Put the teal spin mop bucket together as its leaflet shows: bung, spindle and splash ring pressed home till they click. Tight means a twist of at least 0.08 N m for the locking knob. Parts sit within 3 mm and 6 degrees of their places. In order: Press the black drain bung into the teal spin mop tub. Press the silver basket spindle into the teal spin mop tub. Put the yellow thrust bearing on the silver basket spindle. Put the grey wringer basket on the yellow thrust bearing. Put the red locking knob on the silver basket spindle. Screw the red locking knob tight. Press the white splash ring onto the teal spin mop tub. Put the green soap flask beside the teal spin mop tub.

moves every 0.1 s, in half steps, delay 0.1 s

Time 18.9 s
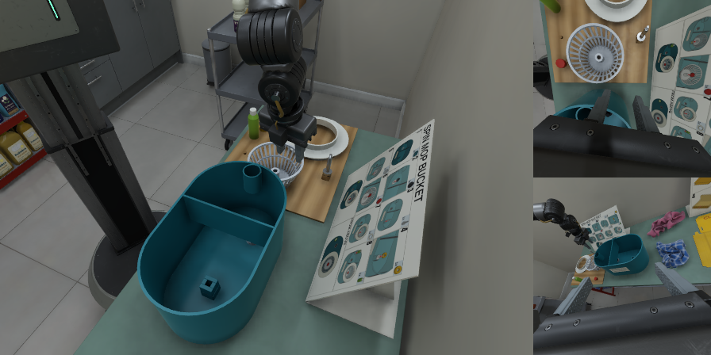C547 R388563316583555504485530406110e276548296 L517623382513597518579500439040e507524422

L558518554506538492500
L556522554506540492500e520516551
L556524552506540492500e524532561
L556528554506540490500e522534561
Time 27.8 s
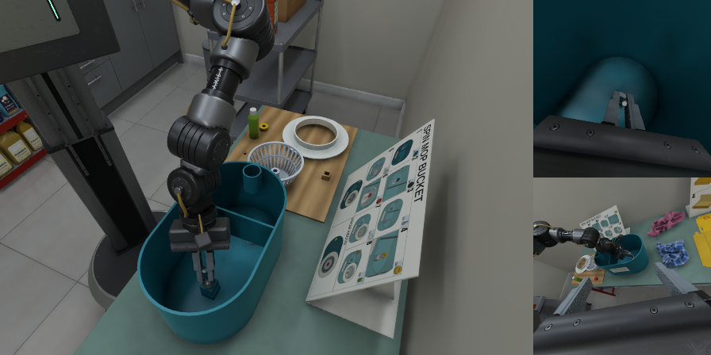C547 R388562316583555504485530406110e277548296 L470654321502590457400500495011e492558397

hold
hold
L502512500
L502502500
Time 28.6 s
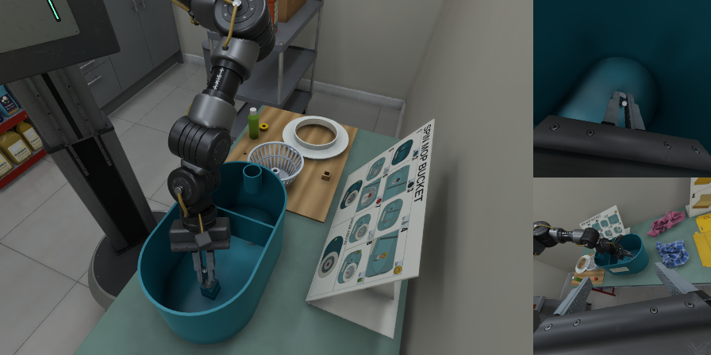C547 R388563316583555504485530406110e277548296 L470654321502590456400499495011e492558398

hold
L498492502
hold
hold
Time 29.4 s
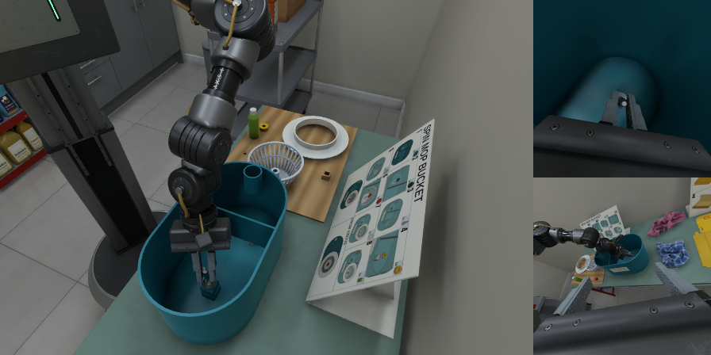C547 R388562316583555504485530406110e277548296 L470654320502590456400500495029e492558398

hold
L500500502
L500482504
L502458506502500500500e510462504
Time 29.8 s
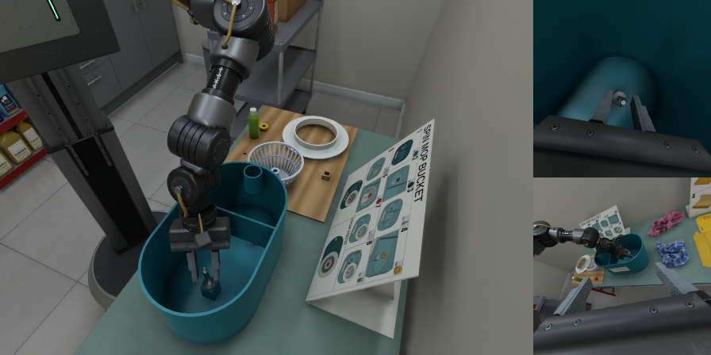C547 R388563316583555504485530406110e276548296 L470654321502590457400500495032e492557398

L506428512e520440513
L509408522e525430521
L515402541502500500500e537424537
L522404557502502500523
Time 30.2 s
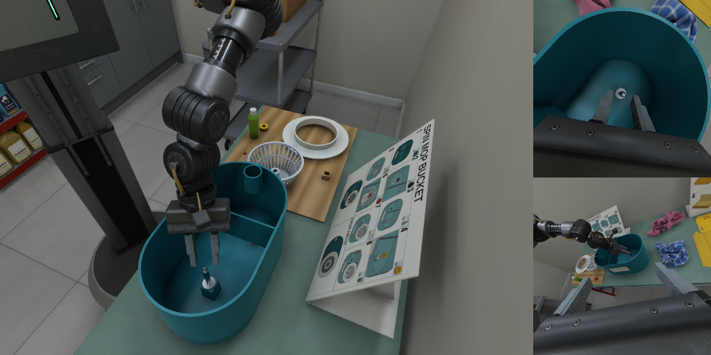C547 R387563316583555504485530406110e276548296 L472637325502590457400500495032e497544402

L529418575
L533432589504500500500
L534450601504500502500
L536464605
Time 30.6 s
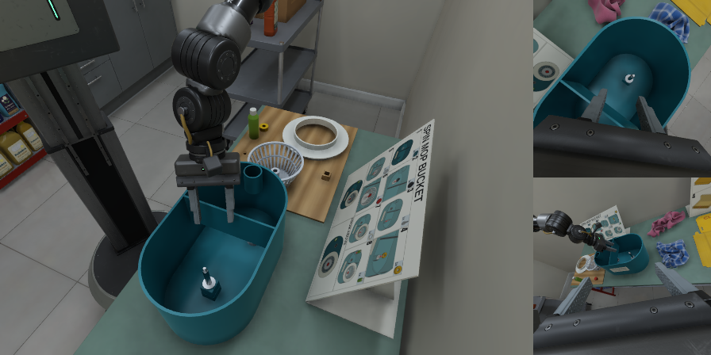C547 R388563316583555504485530406110e276548296 L477624339503591459400501495055e504535413

L536476611
L536486613504502500500
L534492615e526488609
L532498617504500500500
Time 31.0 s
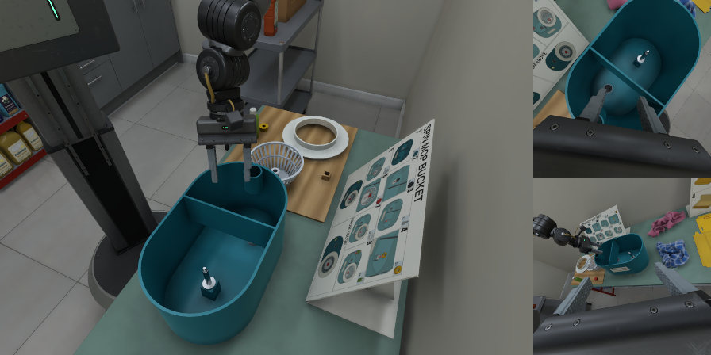C547 R388563316583555504485530406110e276548296 L485619363502592460400500496055e514530439

L530500617
L528502615
L526506617504502500500
L524510617
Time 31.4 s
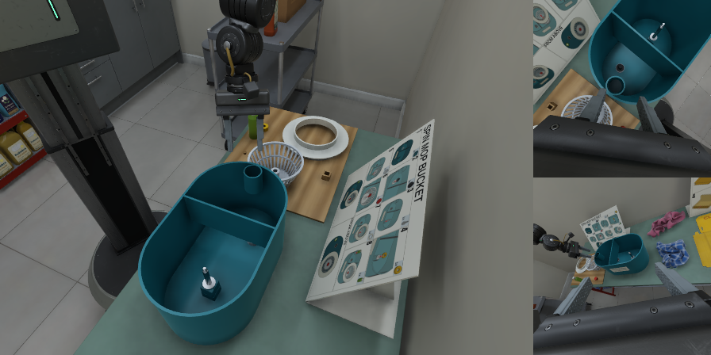C547 R388563316583555504485530406110e276548296 L491619386502592461400500496055e516532464

L522512615
L520512617502500500500
L518512617
L516512617504500500500
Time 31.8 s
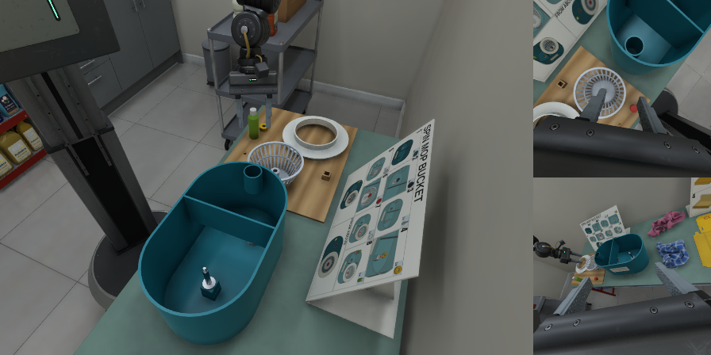C547 R388563316583555504485530406110e276548296 L495621409501592462400500497055e511538492

L516516617
L512516616
L512520618502500500500
L508522616e408542607
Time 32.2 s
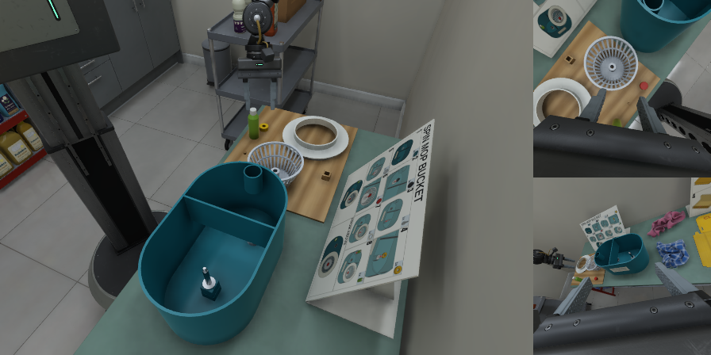C547 R388563316583555504485530406110e276548296 L498624432501593463400500497055e496545517

L508526614504500500500e407544595
L506532612e405540583
L504542610e407528571
L502552604502500500500e418524553
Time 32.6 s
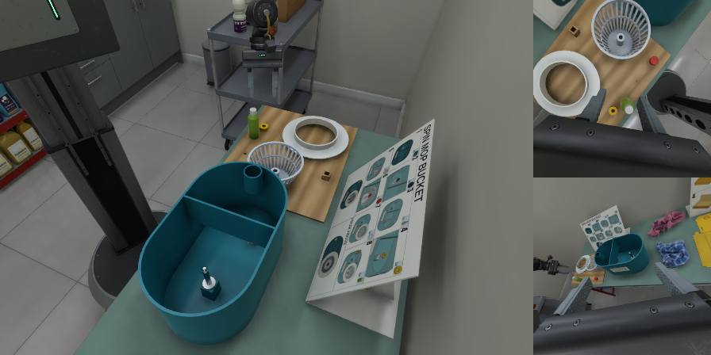C547 R388563316583555504485530406110e276548296 L500630452501593464400500497055e482552531

L501564584504502500500e441520536
L502576562e463522519
L501584536502500500500e486524504
L501584516e500528494
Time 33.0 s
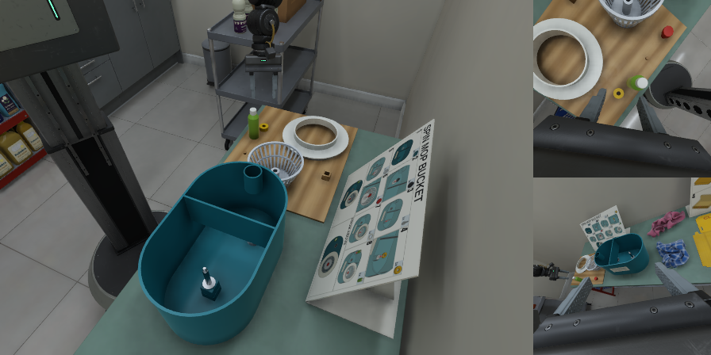C547 R387562316583555504485530406110e276548296 L500643468501594466400500498055e469556540

L500570504e508526488
L500548500
L498524500
hold
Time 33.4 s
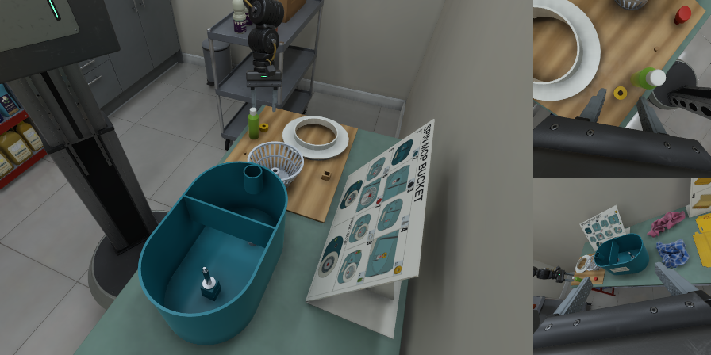C547 R388563316583555504485530406110e276548296 L500656469501594466400500498055e470561538

hold
hold
hold
L502512498
L506522502e492532496
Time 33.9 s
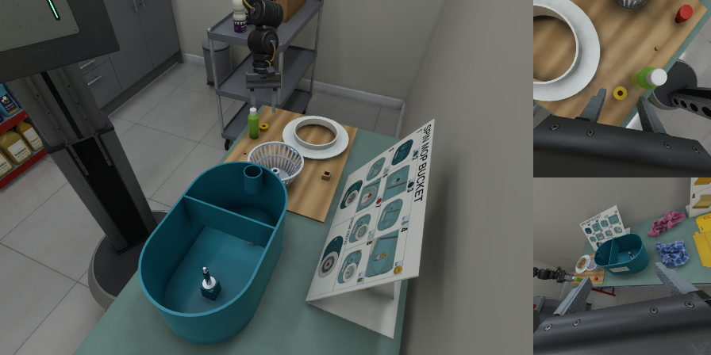C547 R388563316583555504485530406110e276548296 L500656469501594466400500498055e470561538

L506530504502500498500e450598496
L500542498500500500500e432634486
L494560494e435636470
L496562496e451608462
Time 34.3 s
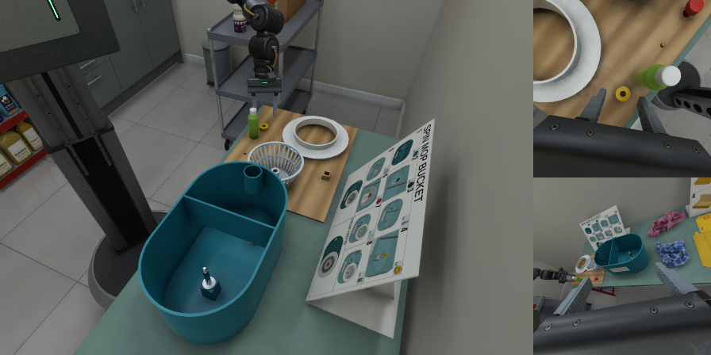C547 R388563316583555504485530406110e276548296 L501662469501594466400501498055e463576537

L498550498e465578469
L500530498e481544479
hold
hold
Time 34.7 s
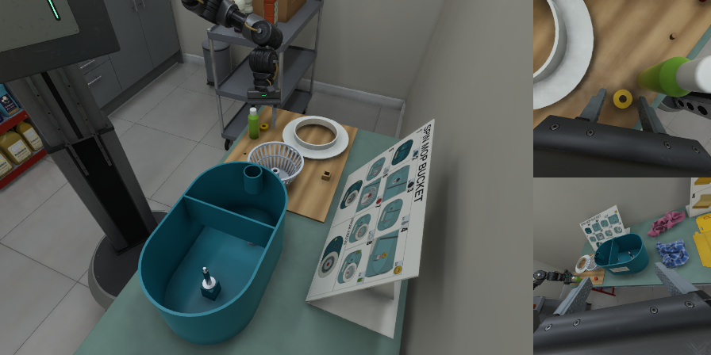C547 R388563316583555504485530406110e276548296 L500672468501594466400500498055e455594530

hold
L500500500500500500460
L500500500500500500460
L500500500500500500460
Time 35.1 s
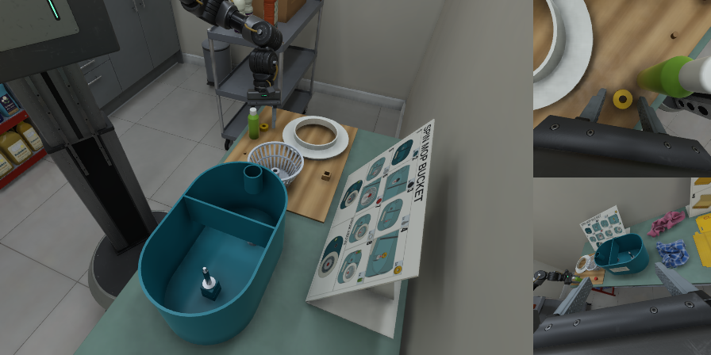C547 R387562316583555504485530406110e276548296 L500672468501594466400500498055e455594530

L500500500500500500460
L500500500500500500469
hold
L500492500
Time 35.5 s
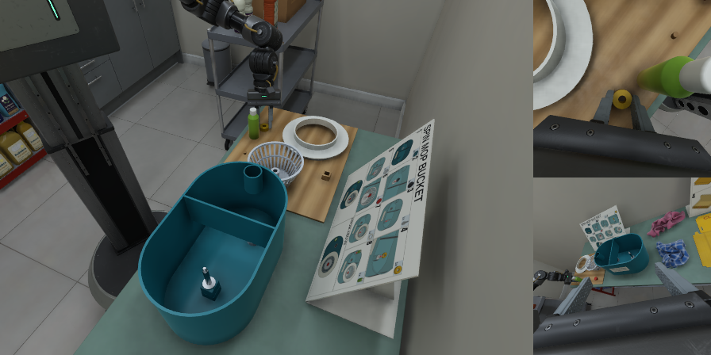C547 R388563316583555504485530406110e276548296 L500672468501594466400500498030e455594530

L500480500
L500466500
L500458500e515462519
L500454498e519454521
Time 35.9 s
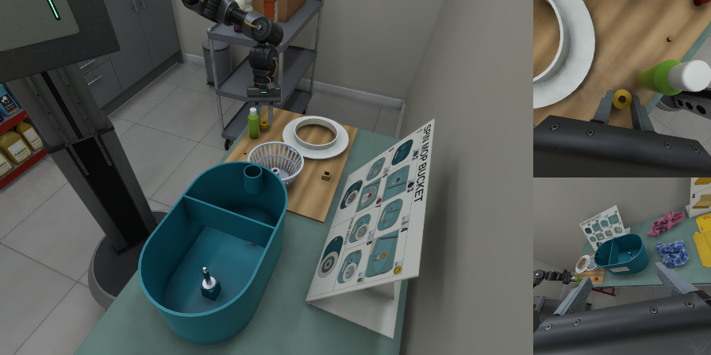C547 R388563316583555504485530406110e276548296 L500667468501594466400500498030e457589533

L498456498
L500464500
hold
hold
